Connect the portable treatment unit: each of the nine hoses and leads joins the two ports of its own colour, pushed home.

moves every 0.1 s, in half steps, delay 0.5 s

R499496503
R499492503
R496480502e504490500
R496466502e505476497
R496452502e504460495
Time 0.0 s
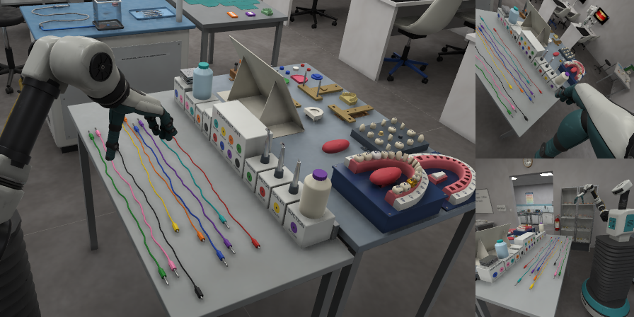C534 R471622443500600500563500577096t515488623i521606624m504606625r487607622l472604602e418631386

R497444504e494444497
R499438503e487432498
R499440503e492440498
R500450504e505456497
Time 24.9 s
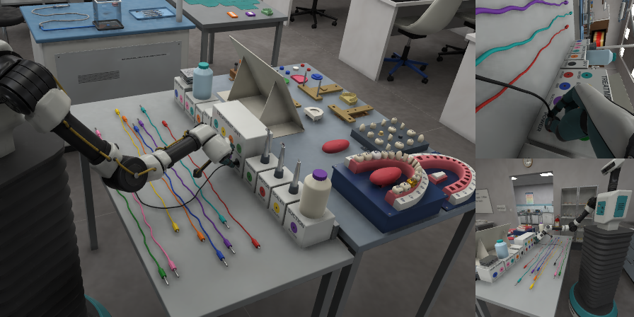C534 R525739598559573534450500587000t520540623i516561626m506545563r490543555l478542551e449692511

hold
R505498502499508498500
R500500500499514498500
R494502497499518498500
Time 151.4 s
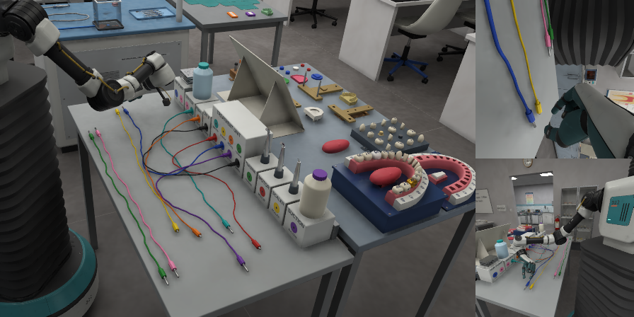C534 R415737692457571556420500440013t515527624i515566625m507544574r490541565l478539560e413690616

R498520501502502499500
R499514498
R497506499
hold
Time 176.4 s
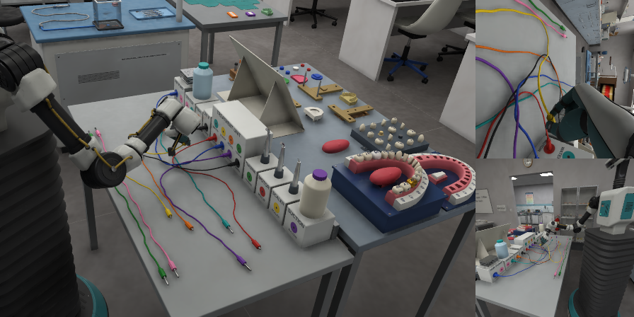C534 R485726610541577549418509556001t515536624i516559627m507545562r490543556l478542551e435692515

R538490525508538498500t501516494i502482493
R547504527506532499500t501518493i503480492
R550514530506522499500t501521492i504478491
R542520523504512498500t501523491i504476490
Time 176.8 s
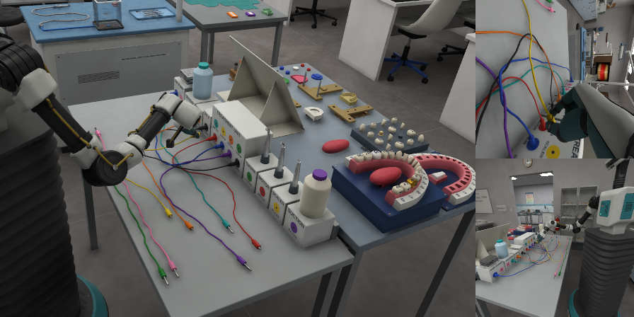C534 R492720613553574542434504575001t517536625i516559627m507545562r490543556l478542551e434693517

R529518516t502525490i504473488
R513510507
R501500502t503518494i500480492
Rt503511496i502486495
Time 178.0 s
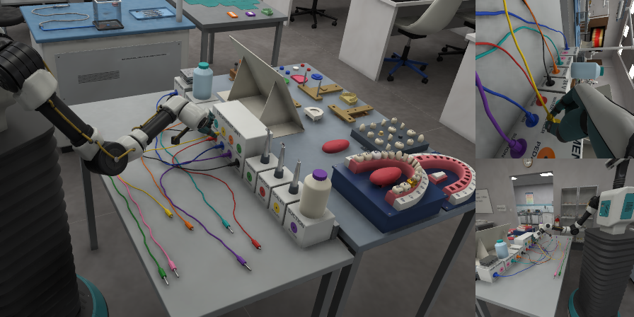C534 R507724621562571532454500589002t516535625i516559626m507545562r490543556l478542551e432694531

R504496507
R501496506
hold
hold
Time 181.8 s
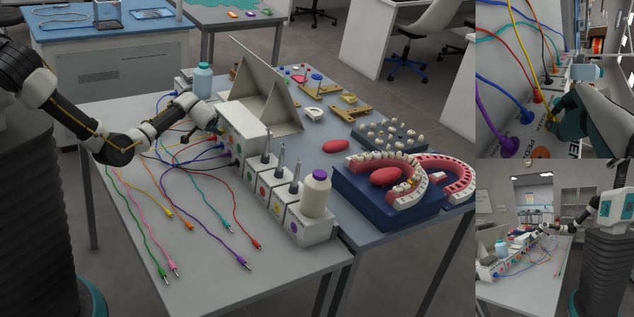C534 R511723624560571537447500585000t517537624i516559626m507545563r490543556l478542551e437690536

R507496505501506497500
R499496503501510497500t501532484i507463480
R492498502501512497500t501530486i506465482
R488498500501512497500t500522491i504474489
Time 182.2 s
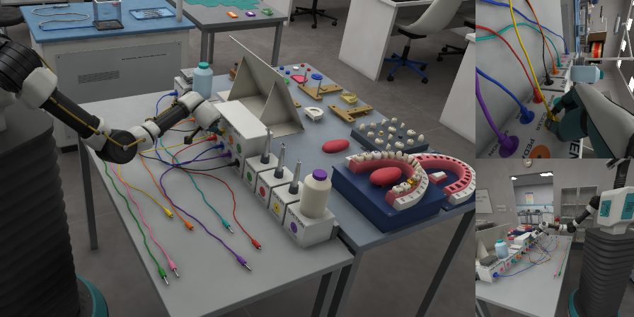C534 R512723625557572539444500583000t519538624i516560626m507545563r490543556l478542551e439688537

R488498500t501508497i502491497
R490496499500504500500t501500500i500501500
Rt502498500i500504500
Rt501497500i499505500
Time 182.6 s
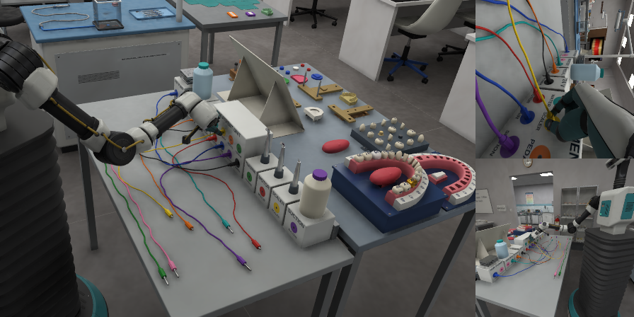C534 R512724624559571537447500585000t518538624i516559626m507545563r490543556l478542551e438689537

Rt500493499i499507499m500500502r500498504l501498502
Rt498493499i499504499m500499507l501497503
R498498501t498496500i500501499m500499505r500498507l500498505
R497494499t498498501r500500504
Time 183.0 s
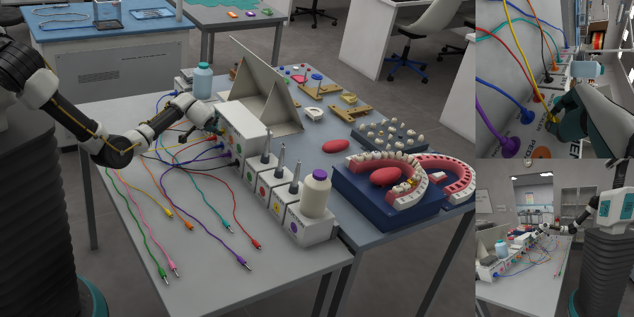C534 R511724624562571534451500587003t517535625i516561627m507545563r490543556l478542551e435692536

R492474493502506499500m499499504r500500503l500500503
R489454483504512498500r500500502
R493448470504522500500r500500502l501500502
R498452455504532503500m500500502r500500502
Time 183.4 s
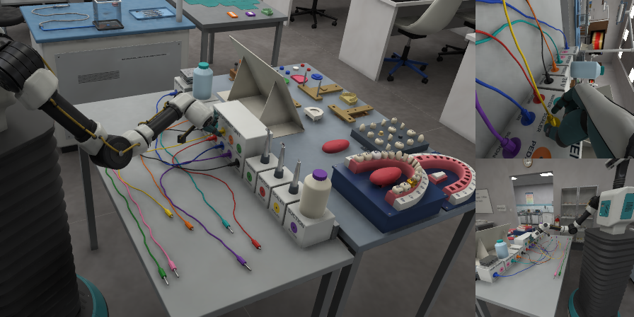C534 R510724624562571534451500587012t517528624i515567626m507544567r490541559l479539554e435692535

R502468444504536503500m500501502r500500502l501500502
R505484438502538504500l500500501
R507502430500538504500r500499501
R507510425499538503500
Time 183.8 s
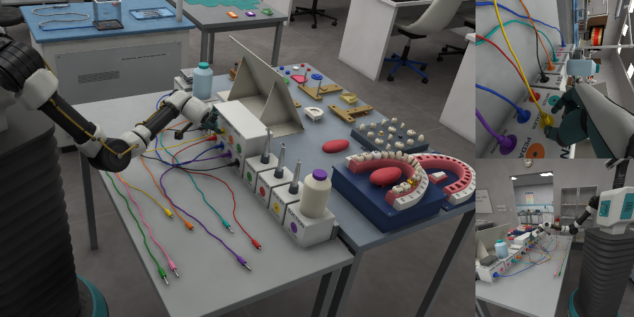C534 R509718622564570532456499590012t515527625i516567625m506542572r490541564l478539557e434693533

R509520420498540501500
R507526417497540499500
R508530414496538500500
R508530414496538500500
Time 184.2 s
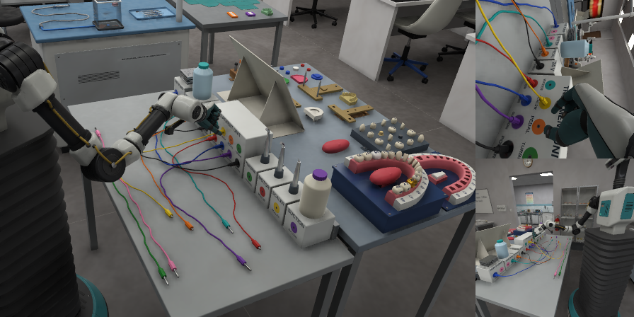C534 R511714608568572514484496599013t515527625i516567625m506543574r490541566l479539559e432695521

R510528417495538498500
R510526422495540498500
R511522428497538499500
R513518432497538499500
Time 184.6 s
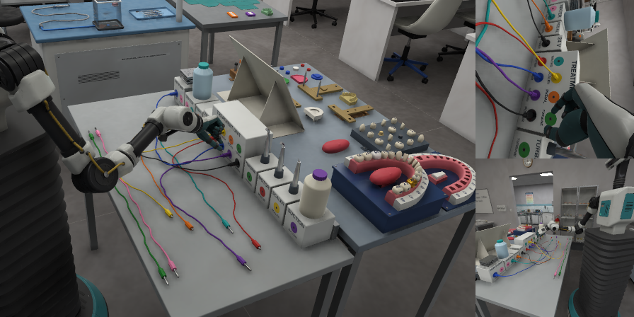C534 R513718592569572496509498600013t515527625i516567625m506543574r490540566l479539559e429696512

R513514436500538500500
R512510439500540500500
R512512434500540500500
R511512432500538500500
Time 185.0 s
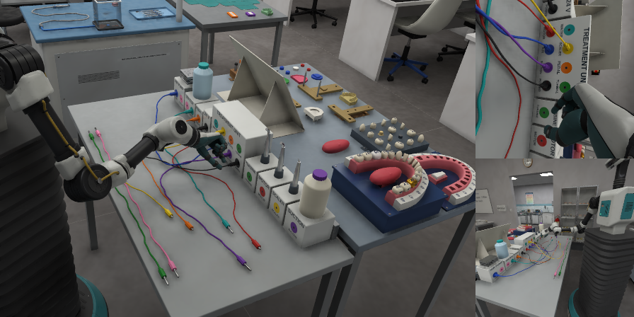C534 R515724574565572475535500594013t515527625i516567625m506543574r490540566l479539559e427696503

R513516427500538500500
R512518425499538498500
R509520425499534498500
R508518427499530498500
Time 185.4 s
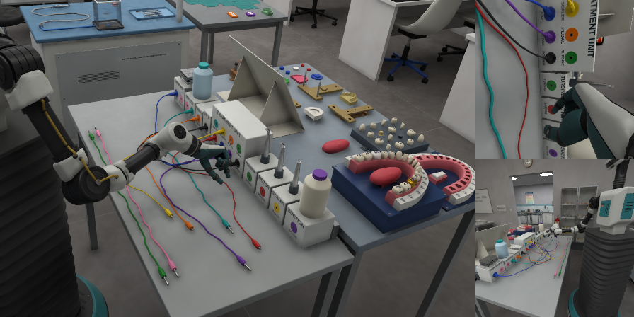C534 R518728560555572458560500580013t515527625i516567625m506543574r490540566l479539559e427695499

R504518441496524497500
R503516460496516497500
R498510480
hold
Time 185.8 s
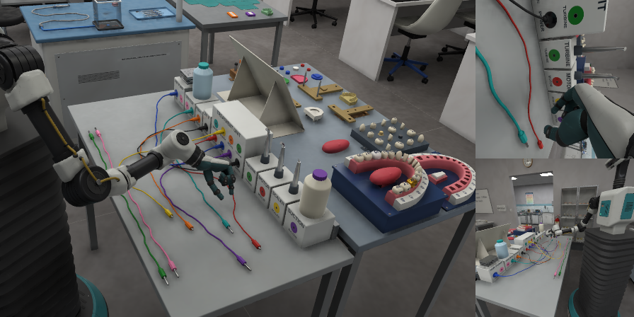C534 R521733542541572444581500559013t515527625i516567625m506543574r490540566l479539559e428692495

hold
hold
hold
hold
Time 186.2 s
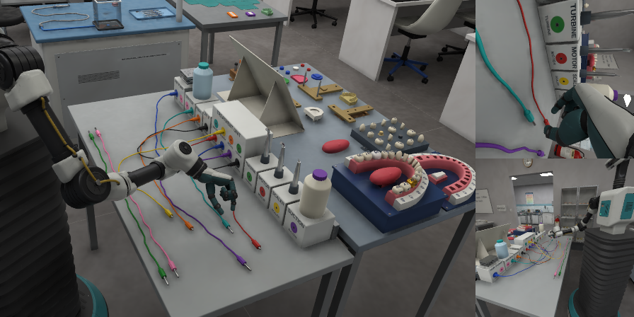C534 R522736532535571439587499549013t515527625i516567625m506543574r490540566l479539559e428691493

hold
R499498503
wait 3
R499510503
R499524503
R498536501498498501500
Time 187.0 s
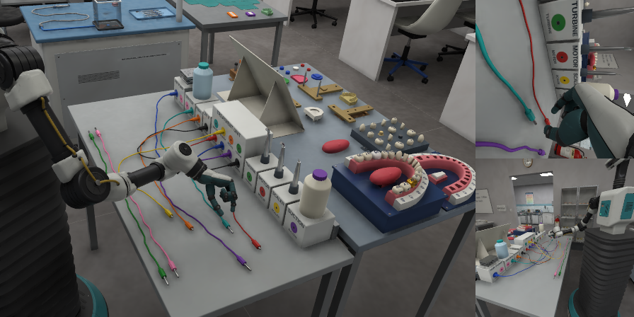C534 R521737532535571438587500549013t515527625i516567625m506543574r490540566l479539559e428691493

R498538501
R498536501
R498530501
R498520501
R498514501
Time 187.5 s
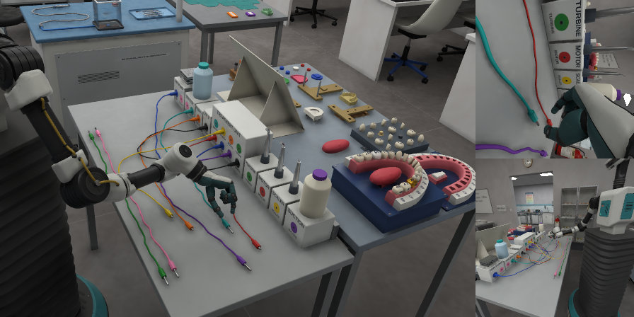C534 R522739532535571438587500549013t515527625i516567625m506543574r490540566l479539559e427692494

hold
Ri499500500
R498500501
Rt501506499i500496500
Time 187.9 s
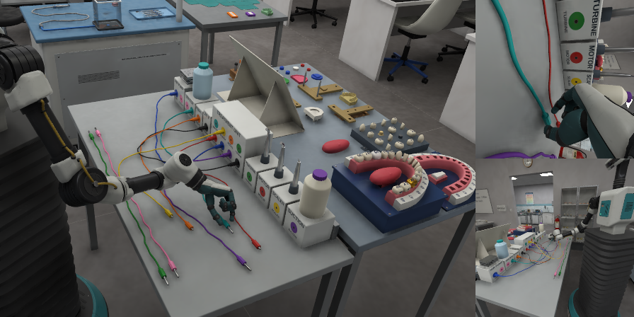C534 R522748532535570438587501550013t515527625i516567625m506543574r490540566l479539559e425695499

hold
Rt501506500i501495500
Rt501504500i501494500
Rt501504500i501494500
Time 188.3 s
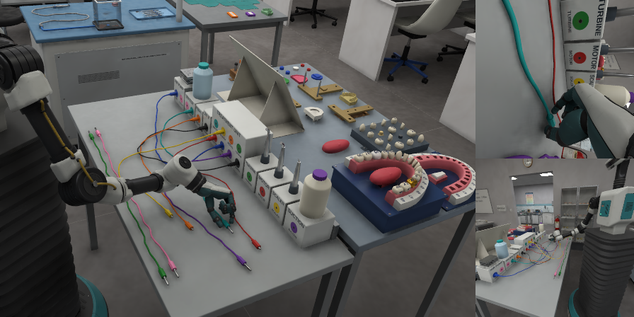C534 R522749532535570438587500550013t514527625i515566625m506543574r490540566l479539559e425696499

Rt501505500i501493500
Rt500504500i501492499
Rt500501500i501495499
Rt501509497i502487496m500500499r500500499l500500499
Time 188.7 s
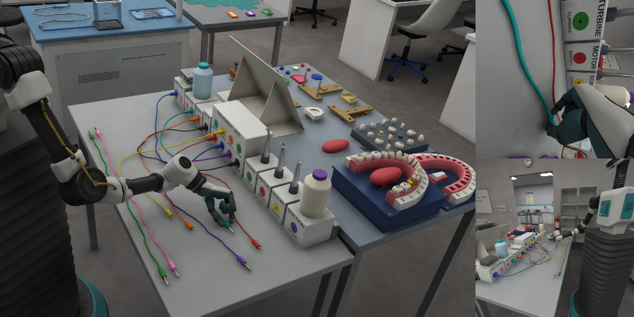C534 R522749532535570438587500550006t515532624i515564626m506543574r490540566l479539559e425696499

Rt502518493i504479492m500500497r500500497l501500497
Rt503524489i505474488
Rt503523490m500500497r500500497l501501497
Ri505473488m500500497r500500497l501501497
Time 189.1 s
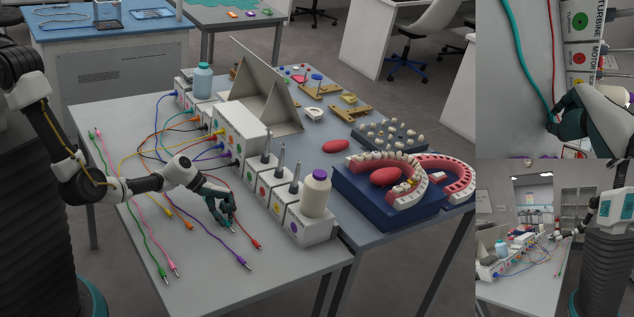C534 R522749533536570438587500550002t515535625i515561627m506543574r490540566l479539559e425696499

Ri505474489m500500497r500500497
Rm500500497r500500497l500500498
hold
R495492507501498502500m500500497r500501497l500500498
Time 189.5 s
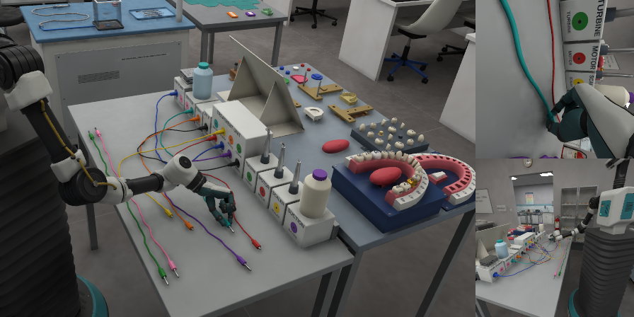C534 R522749532536570438587500550000t515537624i516560626m506544571r490540563l479539557e425696499

R493476524501492502500
R490460549500482500500t502520493i504477491m500500497l500501498
R483454573500472500500t501513496i503484495m500500497r499501498
R476458586500464500500t501511497i501487496l500501499
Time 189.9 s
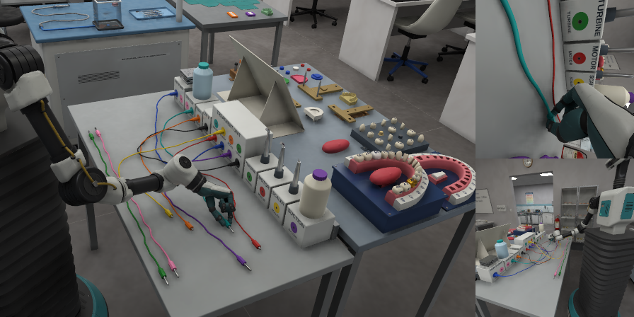C534 R522749532536570438587500550000t515537624i515560626m506544568r490540560l479540554e425696499

R474460590500460500500m500501498r499501499l500501499
R475466584501460502500t503513496r500502499
R476468581499460503500t504513496
R476466577499460503500t504516495i502485495
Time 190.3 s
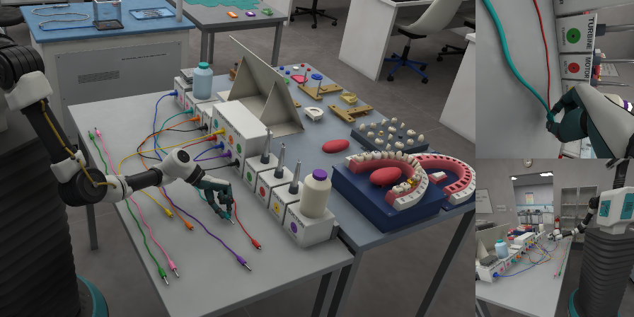C534 R521744539540571442582500557000t515537624i519559626m506544565r491541557l479540552e424696499

R476466572499460503500t504518494i502483494
R476462572499460503500t504520492i503481492
R476458577501460502500t504522491i504478491
R476452581504460503500t505524490i505476490
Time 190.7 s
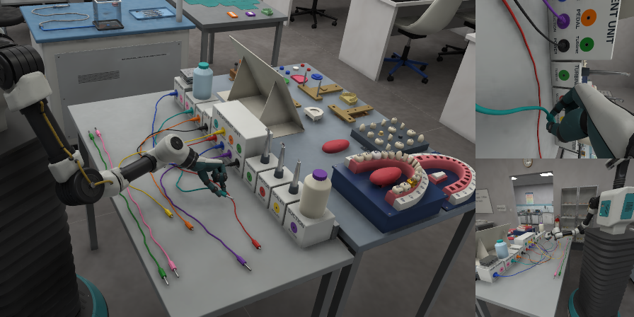C534 R516737558554571455563501578002t514535625i516559626m506545562r490542556l478542550e422698501

R475448584504462503500t505525489i505475489
R474446587503462501500
R475448589504460498500t504524490
R475452589504460498500
